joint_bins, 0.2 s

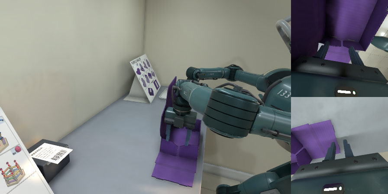R joints 85 59 -83 108 -91 94 -132, 434 -276 49, -1 0 -100, 2 -100 0, 25. L joints 108 32 -106 106 102 -80 -20, 432 108 75, 2 0 -100, -100 0 -2, 63. Torso joints 257. Base. Camera 357 757 480, 29 -89 -35, -94 -33 5

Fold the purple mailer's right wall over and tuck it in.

119 129 124 126 120 118 123 0 128 128 128 128 128 128 128 148 128 128 128 128
